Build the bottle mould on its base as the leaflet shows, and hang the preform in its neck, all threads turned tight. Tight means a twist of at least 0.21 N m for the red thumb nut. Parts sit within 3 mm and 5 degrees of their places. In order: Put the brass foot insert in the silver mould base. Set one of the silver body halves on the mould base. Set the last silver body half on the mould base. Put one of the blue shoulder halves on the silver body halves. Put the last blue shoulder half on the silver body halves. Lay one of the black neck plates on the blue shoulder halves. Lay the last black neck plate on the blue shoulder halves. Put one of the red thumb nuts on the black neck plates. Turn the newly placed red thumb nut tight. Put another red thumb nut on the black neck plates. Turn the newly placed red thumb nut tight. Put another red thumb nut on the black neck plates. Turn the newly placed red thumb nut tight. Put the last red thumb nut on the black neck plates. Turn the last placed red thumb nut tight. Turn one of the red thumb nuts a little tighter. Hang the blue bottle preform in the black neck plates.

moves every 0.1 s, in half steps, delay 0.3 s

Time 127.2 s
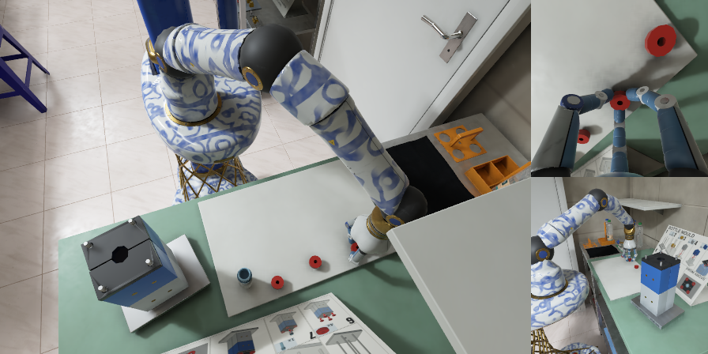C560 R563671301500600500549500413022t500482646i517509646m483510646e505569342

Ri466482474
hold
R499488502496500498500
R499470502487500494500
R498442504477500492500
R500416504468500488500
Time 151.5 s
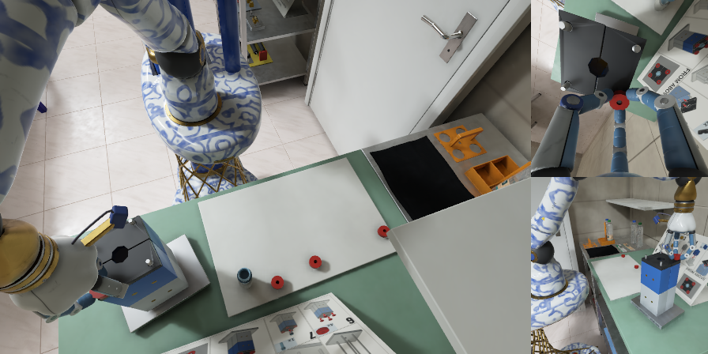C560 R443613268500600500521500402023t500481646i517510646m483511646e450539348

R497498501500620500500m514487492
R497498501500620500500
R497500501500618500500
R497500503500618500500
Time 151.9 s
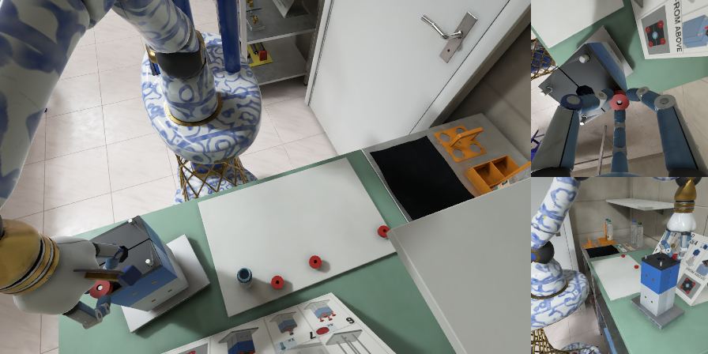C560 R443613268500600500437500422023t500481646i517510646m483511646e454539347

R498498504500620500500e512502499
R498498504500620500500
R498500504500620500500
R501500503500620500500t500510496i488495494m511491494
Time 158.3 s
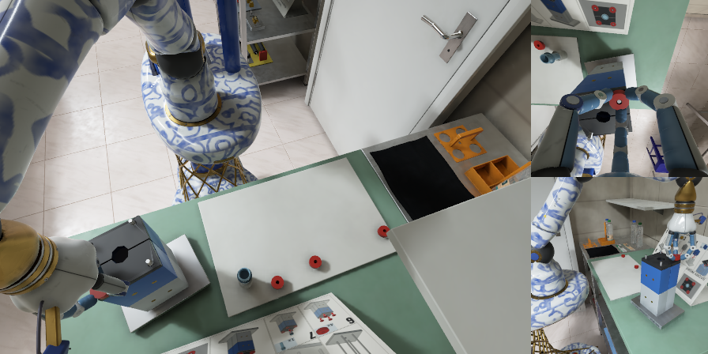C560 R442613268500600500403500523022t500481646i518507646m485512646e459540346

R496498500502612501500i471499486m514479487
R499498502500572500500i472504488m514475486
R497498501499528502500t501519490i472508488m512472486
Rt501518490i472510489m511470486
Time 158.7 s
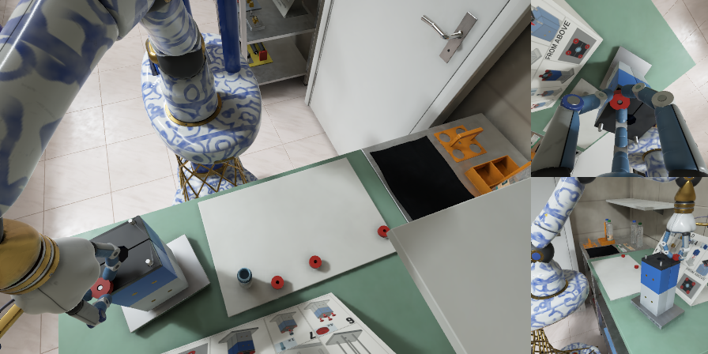C560 R442613268500600500456500590022t500482646i519499644m486513645e463542346

Rt501518491i471511489
Rt501514494i477507492m511478490
Rt500505498i494500498m504494498
Rt500499500i501500500m499500500
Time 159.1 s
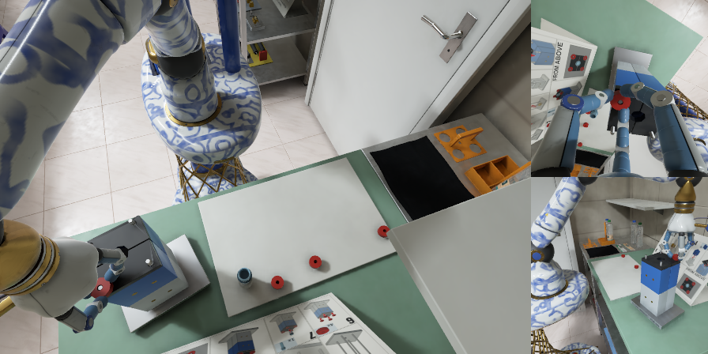C560 R442613268500600500475500597021t500482646i519499644m487515645e465542345

Rt500499500m499500500
Rt500498500i501502500m497500500
Rt500499500i501503500m497500500
Rt500495499i505507500m494501500
Rt500491499i506511501m490501501
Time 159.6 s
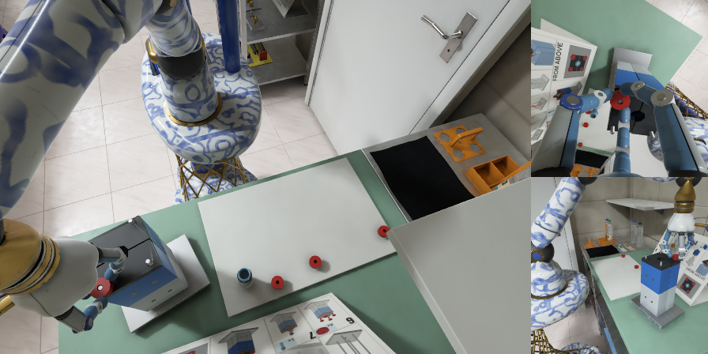C560 R442613268500600500476500597026t500480647i521498645m487517645e465542345

Rt500490500i505512502m491500501
Rt500495501i502509502m493499501
Ri500506501m497498501
Rt500501500m498499500
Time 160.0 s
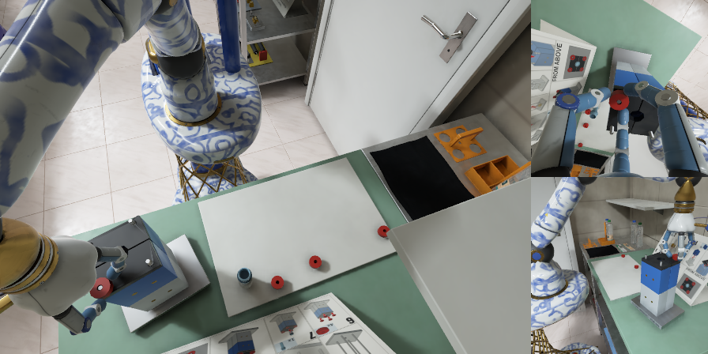C560 R442613268500600500476500597034t500475646i524504645m481517646e465542345

Ri500502500m499499500
hold
hold
hold
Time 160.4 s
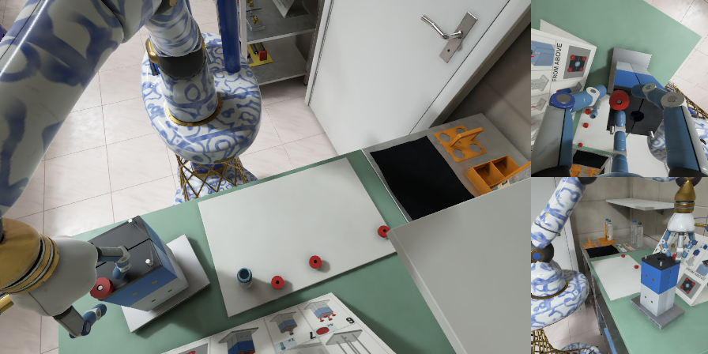C560 R442613268500600500476500597043t500470646i526514647m474515646e465542345

hold
R500498500
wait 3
R502478501498498499500
R507458503494490499500
R529454508479464497500
R553464513468436499500
R567480516464418506500
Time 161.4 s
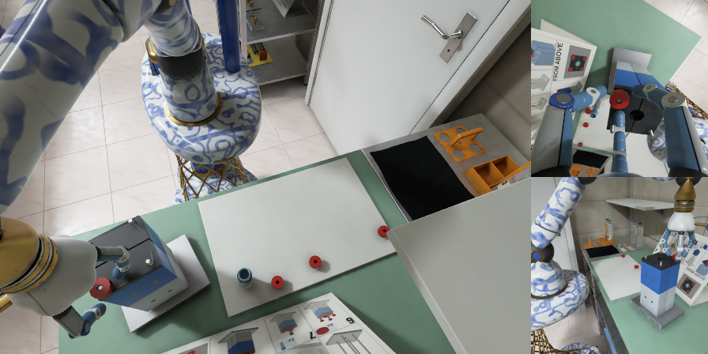C560 R442611268500600499476501597043t500470646i526515647m474515646e465542346

R574498515468410512500
R577512514475410517500
R577520514479410523500
R577526514483410528500
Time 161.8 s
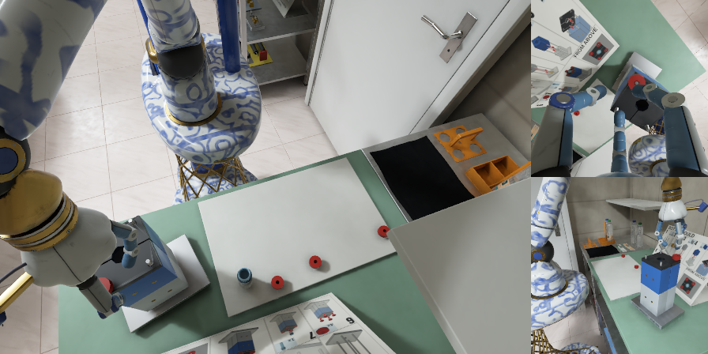C560 R452604270504598480438518576043t500470646i526515647m474515646e464532361

R577532514487410529500
R579538515491410531500
R579544513493410530500
R579550513497408531500
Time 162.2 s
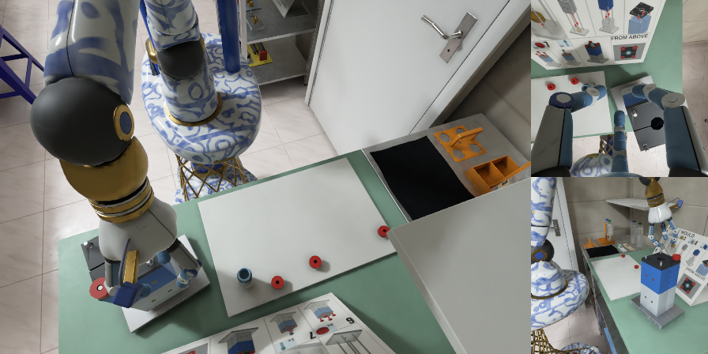C560 R469608272506594467402512516043t500470646i526515647m474515646e463529371

R578558512500408530500
R578566512502408529500
R578574512503410528500
R576586511504410526500
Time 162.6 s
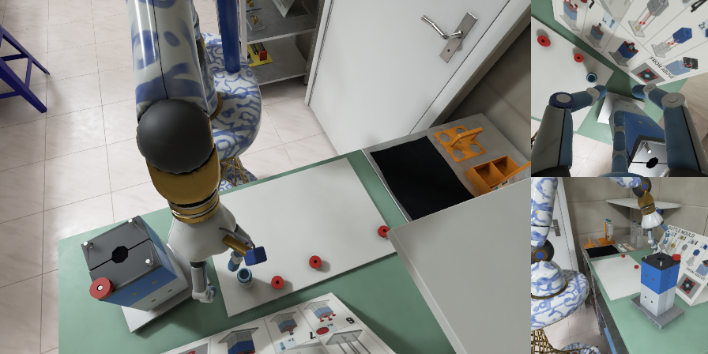C560 R486618275506594467414488450043t500470646i526515647m474515646e466529370

R570598511506416520500
R557606510507432514500
R541604507505450509500
R522584505503470503500
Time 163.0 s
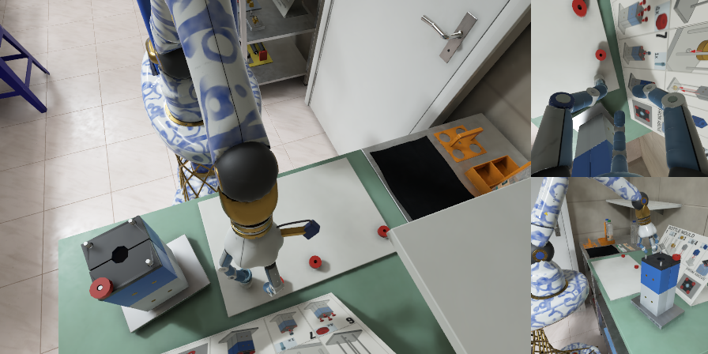C560 R503634278506596473470476408043t500470646i526515647m474515646e473535360

R508558501502488501500
R502530501500496500500
hold
hold
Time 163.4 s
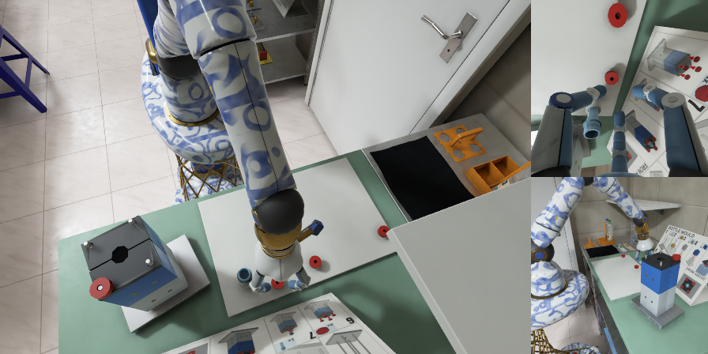C560 R512655279507598480510480403043t500470646i526515647m474515646e479544348

hold
R500516500512500503500
R501532503525500509500
R500540500526500509500
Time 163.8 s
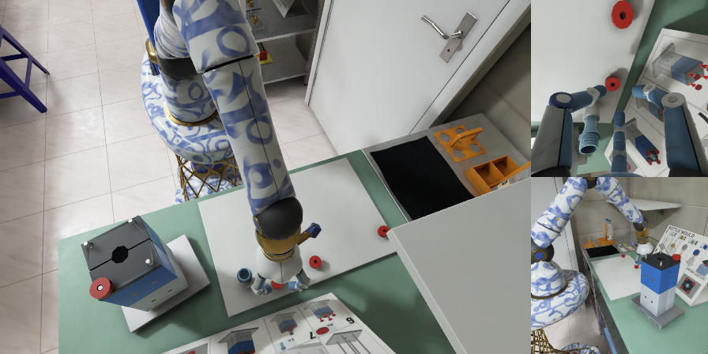C560 R513659279507598481512480403043t500470646i526515647m474515646e480546346

R500542500522500510500t500502500i498499500m502499500
R499538502513500506500t500505500i496498500m504498500
R500532500i496498500
R500518500t500505500i496498500m504498500
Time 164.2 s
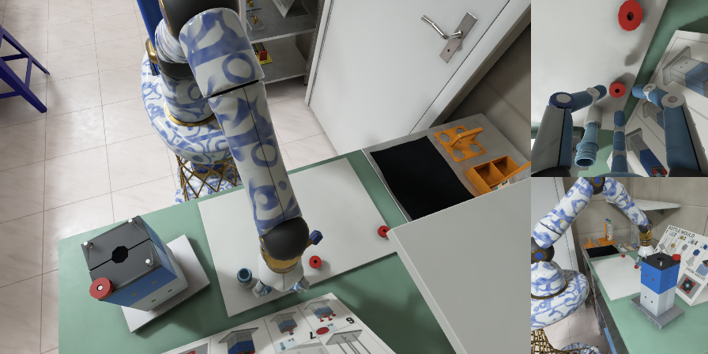C560 R513665280503600494512494401043t500470646i526515647m474515646e482552340

R500506500500500500500t500505500i496498500m504498500
Ri496498500m504498500
Rt500504500i496498500m504497500
Rt500505500i496497500m504497500
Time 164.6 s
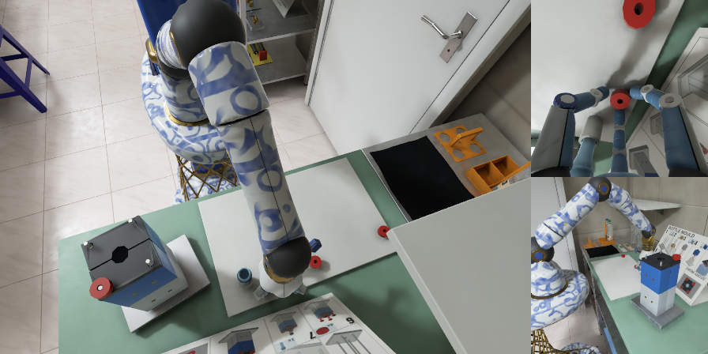C560 R513671280500600500512500401036t500475646i523513647m477513646e484558336

Ri496497500m504497500
Rt500506497i492495496m508496496
Rt500517491i477487486m522487486
Rt500527483i466481473m534481473
Rt500529482i464480471m535480471
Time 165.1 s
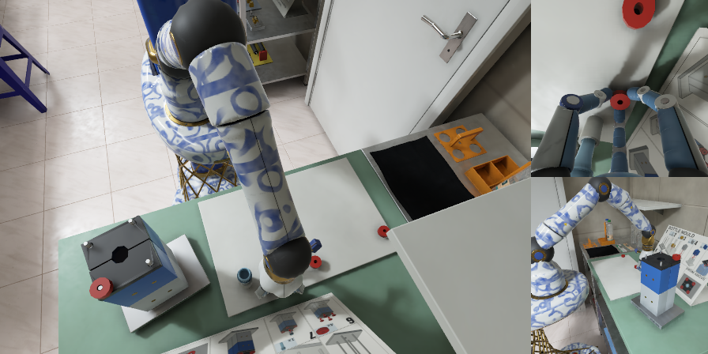C560 R513671280500600500512500401026t500480647i518511647m482511647e484558336

Ri465481472
Rt500527483i465482472m535479471
hold
Rm534478471
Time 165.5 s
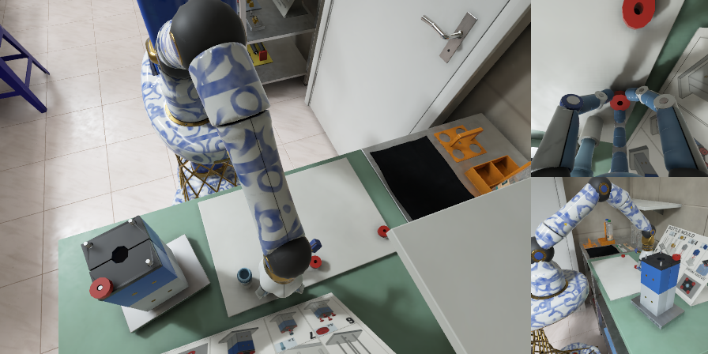C560 R513671280500600500512500401021t500482645i517508646m483510646e484558336

R500496500
R500476500
R498452499498496499500
R486420496488478497500i464483472
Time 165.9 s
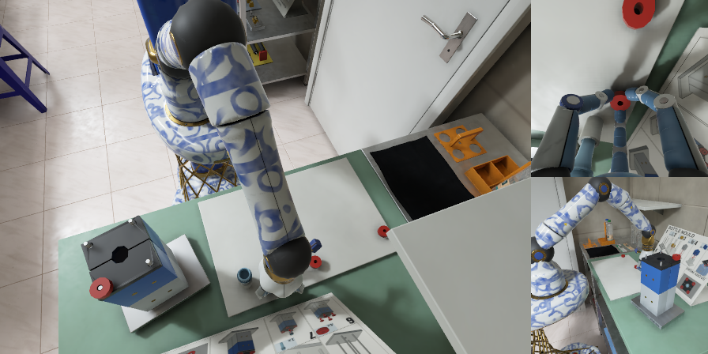C560 R513671280500600500512500401021t500483645i517508646m484511646e484558336

R472394490476454496500
R455388487469430502500
R446392485466412507500
R439404484470404513500
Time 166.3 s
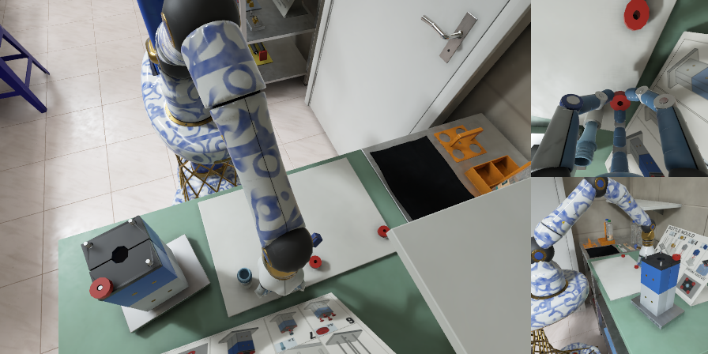C560 R512661280501600496519496402021t500483645i517508645m483510646e481551340

R437412485474404519500
R436420487478402525500
R434424491481402529500
R433430494486402533500i464484473
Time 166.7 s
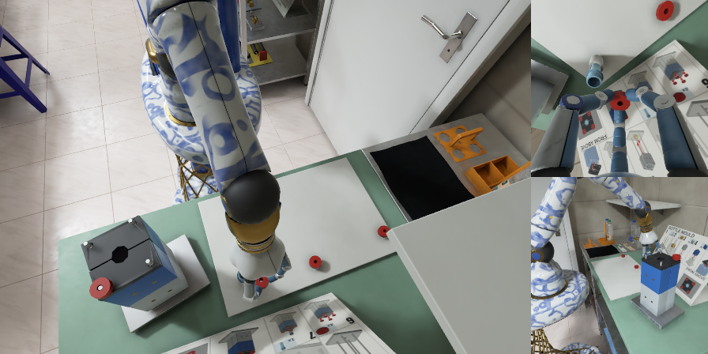C560 R501639276507596475572478434021t500483645i516509645m483510646e466536354

R434434497491402535500
R434438502498402534500
R431442503503402534500
R430448504508402532500
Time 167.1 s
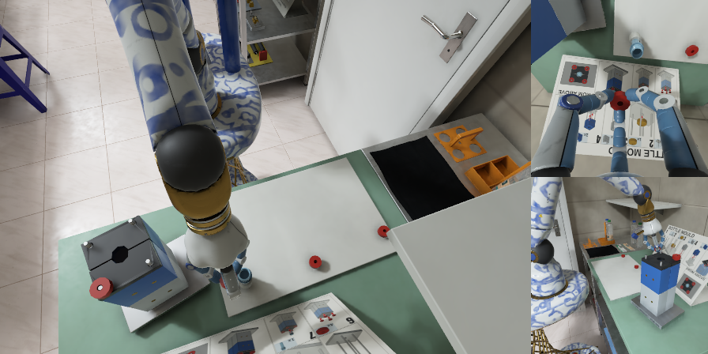C560 R487622274509594467600492504021t500483645i516509645m483510646e455530364

R431452507513402530500
R435462509521404527500
R439474510524412524500
R455496509526434516500
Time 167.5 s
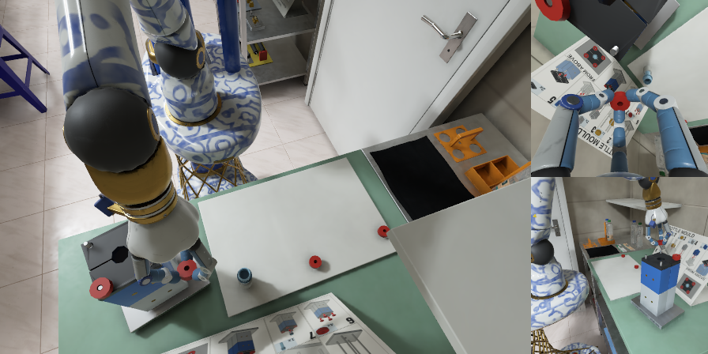C560 R472609275508596474571513570021t500483645i515510645m482510646e449529367

R471512507522458510500
R486512503513480506500
R497504501505494502500t500526484i466482473m536480471
hold
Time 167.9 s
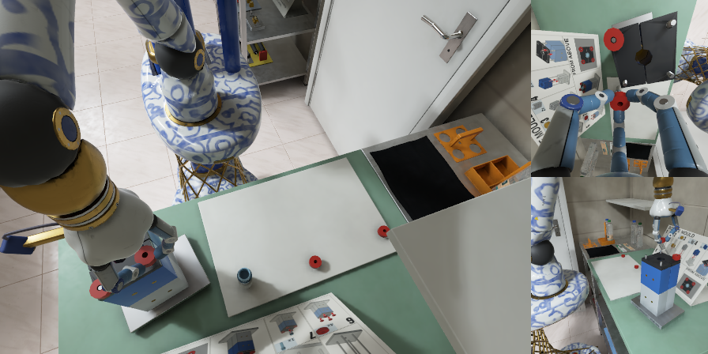C560 R459603278502600494514506599021t500483645i515510645m482509646e444532361

hold
hold
hold
R497506497
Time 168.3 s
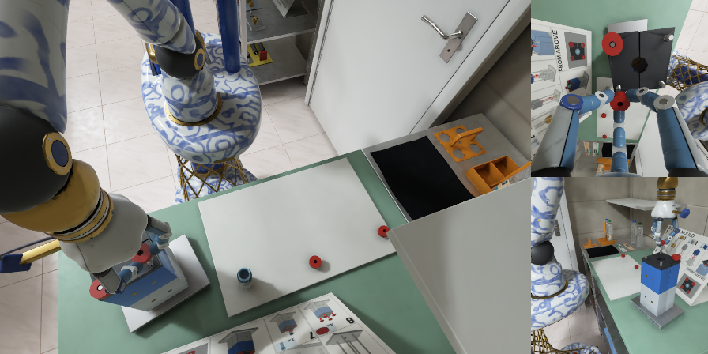C560 R458605279500600500505500600021t500483645i515510645m482510646e443534358

R495514496
R495518496m537480470
R497516497
R499512497
R502508501
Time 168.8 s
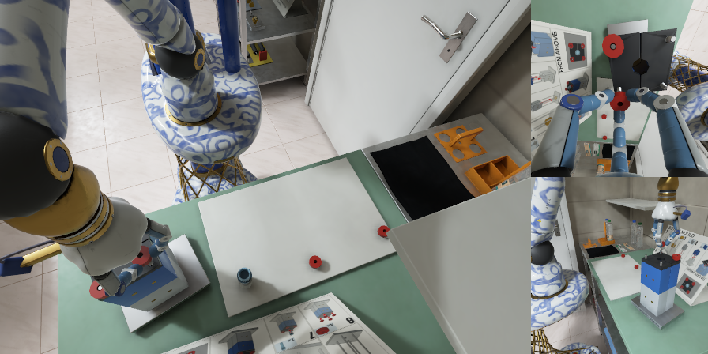C560 R457607278500600500505500600021t500483645i515510645m482510646e443535357

R503506503
R505508502
R504508502
R500508500
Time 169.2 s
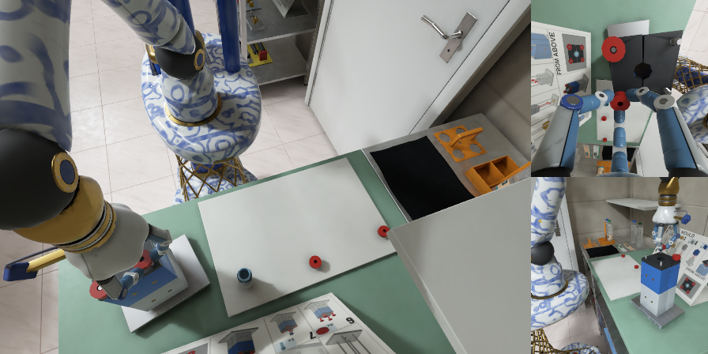C560 R457609277500600500505500600021t500483645i516510645m483510646e443535356

hold
hold
hold
R498504499
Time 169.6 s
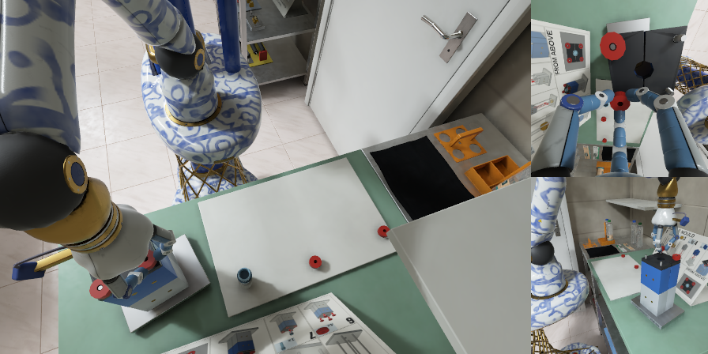C560 R457611278500600500505500600021t500483645i516510645m483510646e443535356

R498506499t499525485i465484473m537480470
R498506499
R498504499500508500500
R497502501500550500500
R497502501500594500500
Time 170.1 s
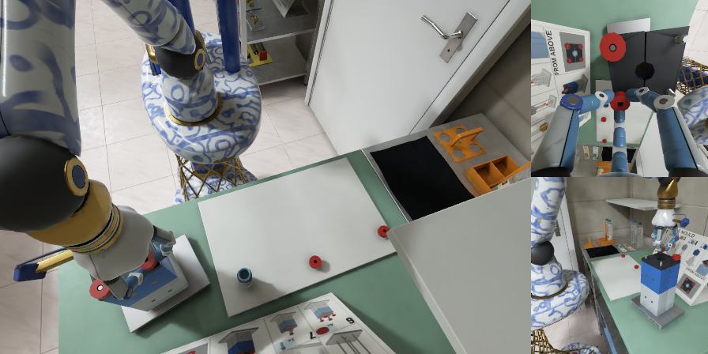C560 R457612278500600500505500600021t500483645i516510645m482510646e443535356

R497502501502616501500
R497502501502620501500
R497502501502622501500
R497504501499622502500
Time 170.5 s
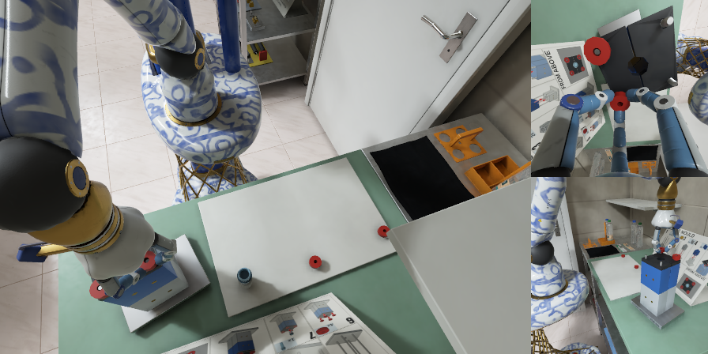C560 R457612278500600500540500592021t500483645i515510645m483510646e444535356

R499504502499620502500
R499502502502620501500
R499504502503620499500
R499504502502620501500
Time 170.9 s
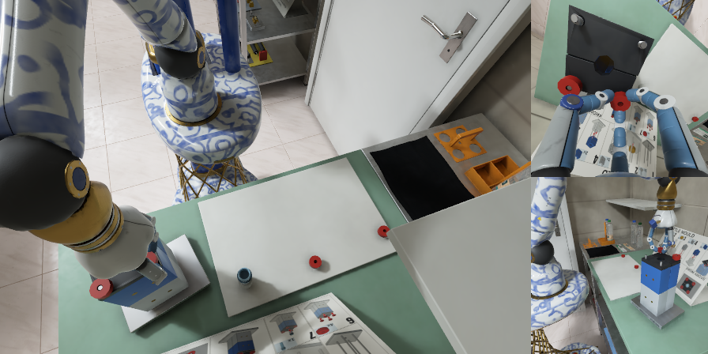C560 R457612278500600500597500526021t500483645i516510645m483511646e448534357

R500502500502622501500e509498500
R500504500502622501500
R500504500500622500500
R500502500500622500500
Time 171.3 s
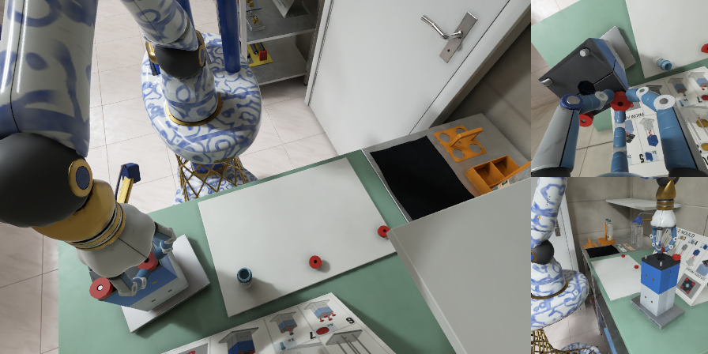C560 R458612279500600500581500441021t500483645i516510645m483511646e451533358

R500504500501620498500
R501504498503620499500t499524486m536479469
R501504498502620501500
R499504497500620500500
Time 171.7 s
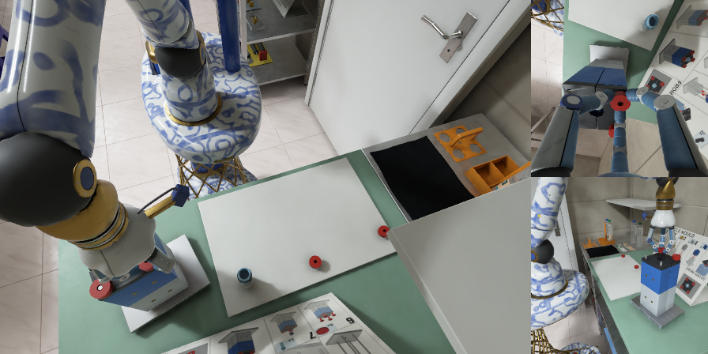C560 R458612279500600499504499400021t500483645i516509645m483511646e454533358

R499504497500620500500
R499504497500620500500
R499504497500622500500
R498504499500622500500
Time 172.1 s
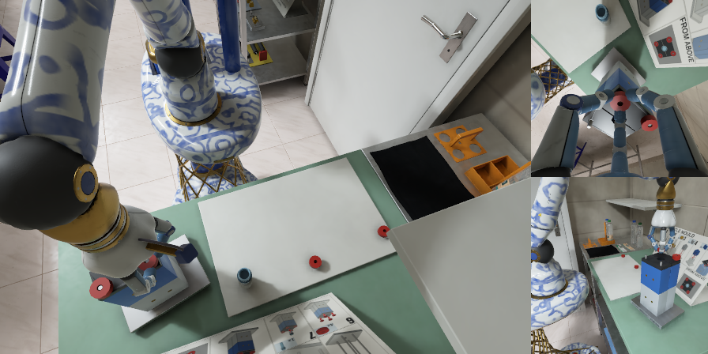C560 R458612278500600500425500434021t500483645i516509645m483510645e457533357

R496504498500620500500
R496504498500620500500t499519490i472487482m529483479
R496504498500622500500t500507497i489496495m511494495
R496504498500614500500t500499500i500500501m500500501
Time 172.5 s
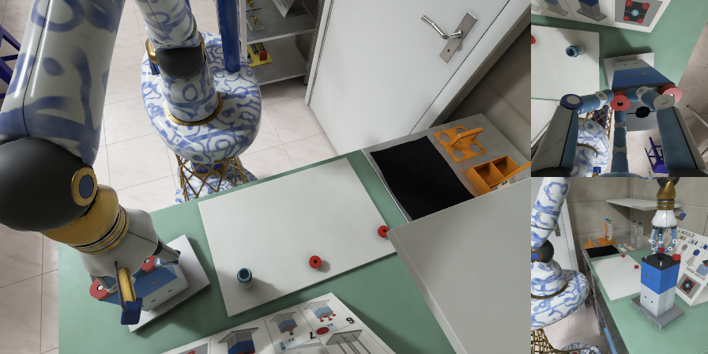C560 R458613278500600500402500518021t500483645i516509645m483510645e461534357

R498504499500570500500t500499500i501501500m500501500
R498504499500526500500t500499500i501501500m499501500
Rt500498499i501501499m499501499
Rt500497500i502502500m498501500
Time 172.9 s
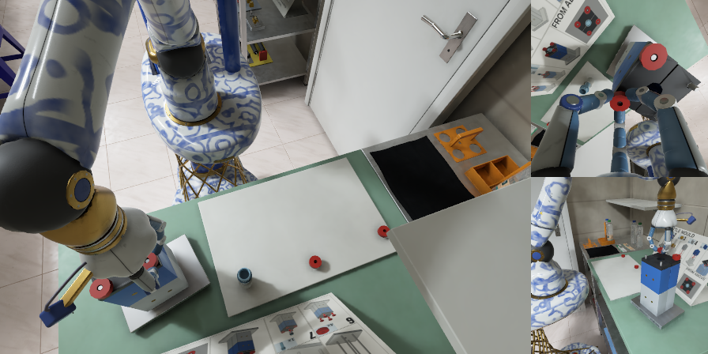C560 R458613278500600500451500587023t500481645i517509646m482511646e464534356

Rm499500500
R500500500500492500500m499500499
R500498500500450500500
R500498500500404500500m500500499
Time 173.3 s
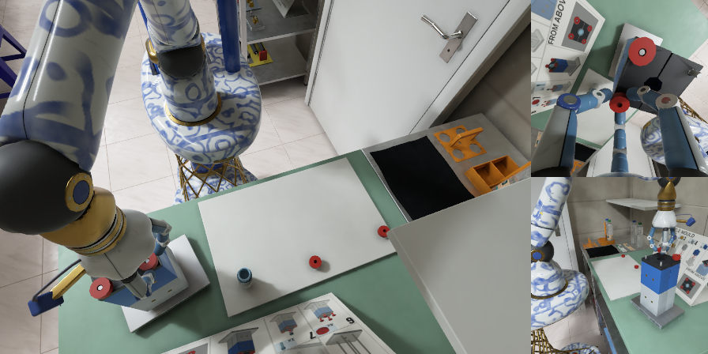C560 R457613278500600500461500592028t500479645i519510646m480513646e464535356

R500498500500384500500t500499500i502501500m500500501
R500500500500382500500
R500500500500380500500m500500501
R499498502500380500500t500498501
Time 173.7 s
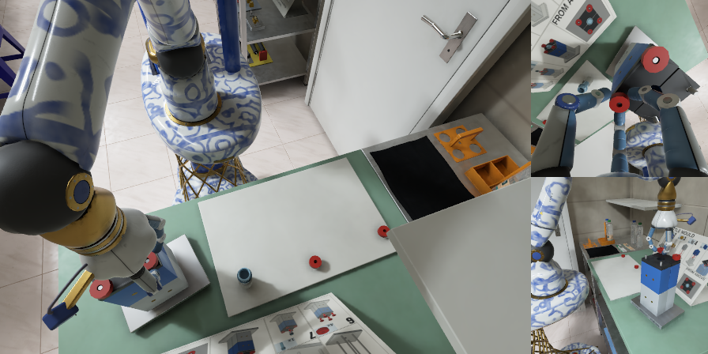C560 R457613278500600500430500572031t500478645i520511646m479512645e463534356

R499498502500382500500i501501501m499500500
R500500500500382500500
R500500500500380500500t500499500
R500498500501382498500t500499500
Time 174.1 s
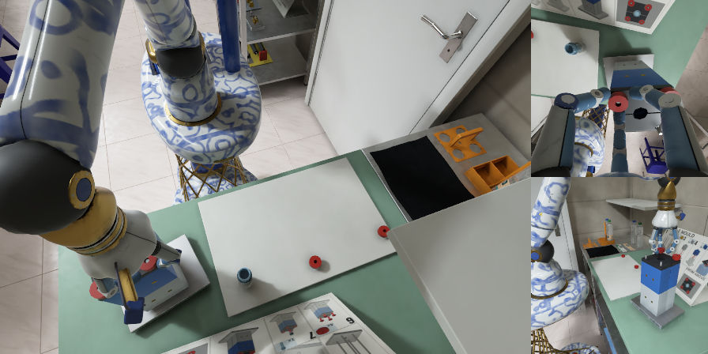C560 R457613278500600500400500490033t500476646i521512646m479513646e460534357

R499498502500382500500
R500500500500380500500
R500498500500380500500
R500498500500382500500e478502499
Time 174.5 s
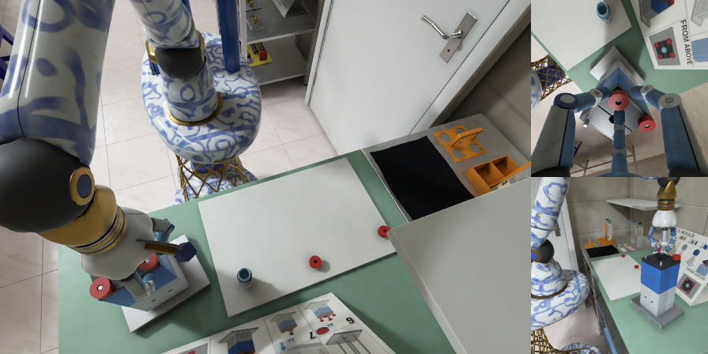C560 R458613278500600500445500416035t500475646i522513647m478513646e457534357

R499498502500382500500
R499500502500382500500
R500500500500382500500
R500500500500380500500
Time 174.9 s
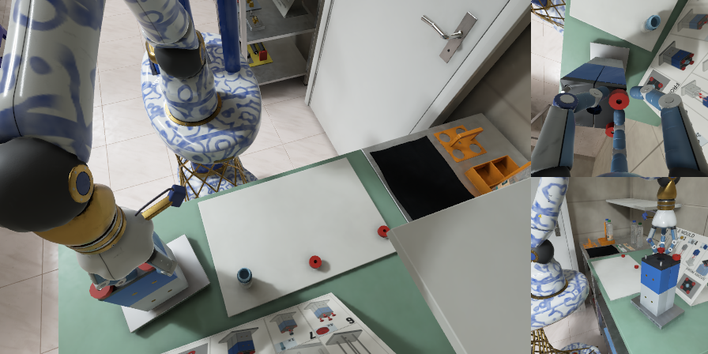C560 R458612278500600500531500405035t500474646i522513647m478513646e453534357

R500498500500380500500
R500498500500380500500
R500498500500382500500
R500500500498382499500t500502500i497498500m502499500
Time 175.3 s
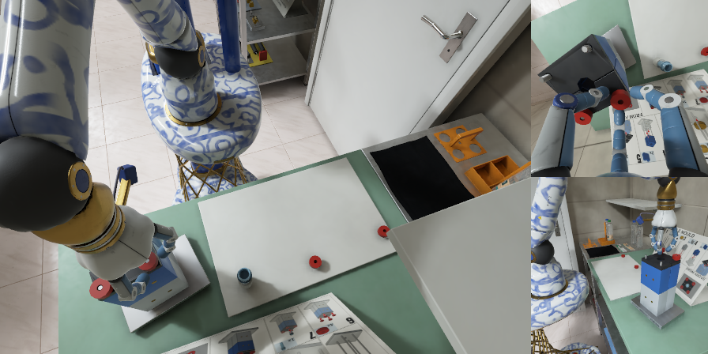C560 R457612278500600500589500454035t500474646i522513647m478513646e449534357

R500500500498380499500t500504500i495497500m504498500
R499498502500382500500t500504500
R500498500500382500500t500504500i495497499m504498500
R500498500498396499500t500504500i498498500m499501500
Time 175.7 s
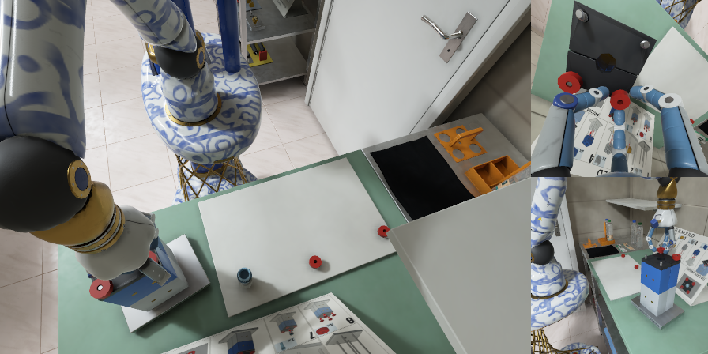C560 R458612278500600500586500552035t500475646i522513647m478512646e446534356

R499500502498480499500t500504500i500499499m499501500
R499500502500570500500t500502499i496498498m504498498
R502500501502612501500t500506497i490494495m511494496
R502500501502618501500t500511495i483492492m517490492
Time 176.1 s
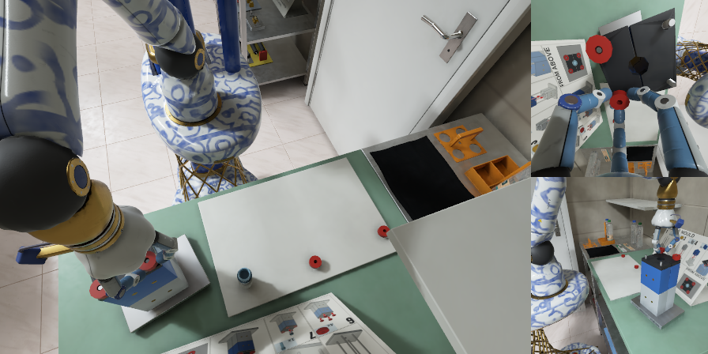C560 R458612278500600500518500598027t500479647i518511647m480511647e443535356

R500500500500620500500t500512494i482492491m516490492
R501498498500620500500t500511495
R501498498500620500500m515490492
R499498497500618500500i482494491
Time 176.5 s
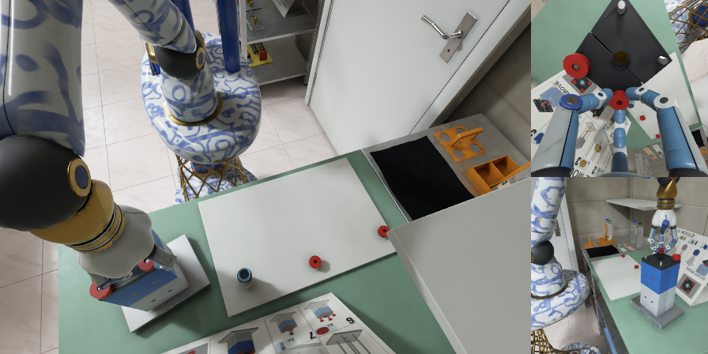C560 R457612278500600500576500565023t500481646i517508646m482511646e446534357

R499498497500618500500
R499498497502620501500i482495492
R499498497502620501500
R497500497500620500500
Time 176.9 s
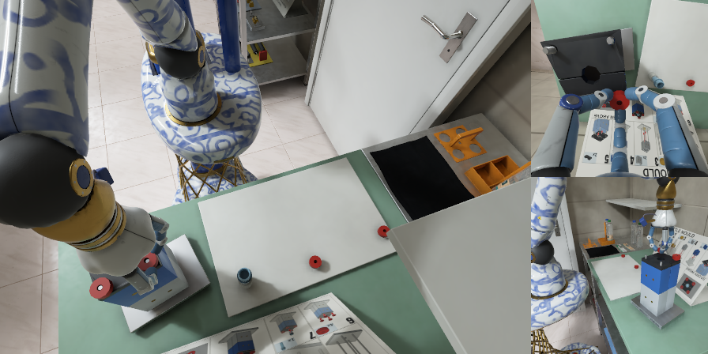C560 R458612278500600500598500482023t500482646i517508646m483511646e449534357

R496498498500620500500
R496498498500620500500
R496500498500618500500
R496500498500618500500
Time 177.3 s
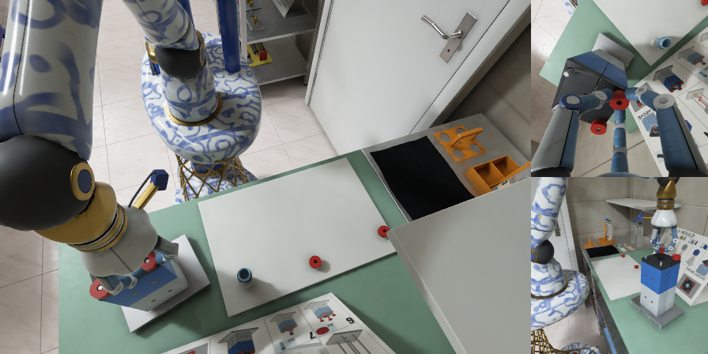C560 R458612278500600500547500412023t500481646i517508646m483511646e453534357

R496500498500620500500
R496498500502620501500i481496491m514489492
R496498500502620501500e506500501
R496500500500618500500
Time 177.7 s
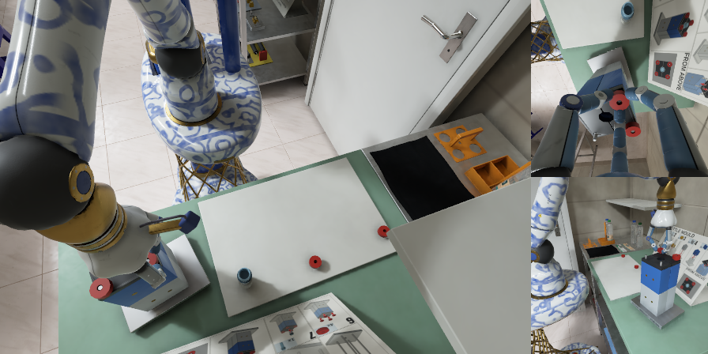C560 R458612278501600500461500408023t500481646i517508646m483511646e456534357

R497498503499620502500
R497498503500620500500
R498500504500620500500i483496492m516491492
R498498504500618500500t500509496i487496494m512494494
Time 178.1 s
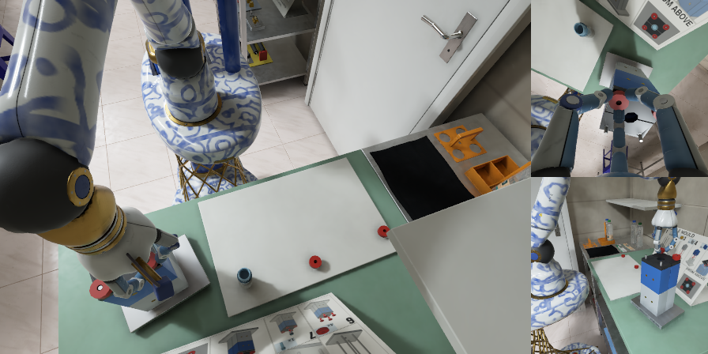C560 R458612278501600500404500474023t500481646i516508646m482509646e458534357

R499498502502618501500t500503499i496499499m504498499
R501500503502610501500t500499500i501500500m499500500
R501500503500570500500i501501500m499500500
R502500501500526500500t500498500i501501500m498500500
